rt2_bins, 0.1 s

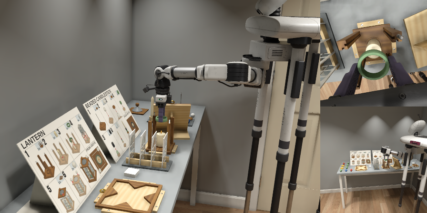R 713 58 164, 0 1 -100, -26 -96 -1, 56. Base. Camera 923 1584 672, -13 -95 -28, -99 12 3

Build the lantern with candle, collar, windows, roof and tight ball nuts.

0 128 128 121 128 128 128 139 128 128 128
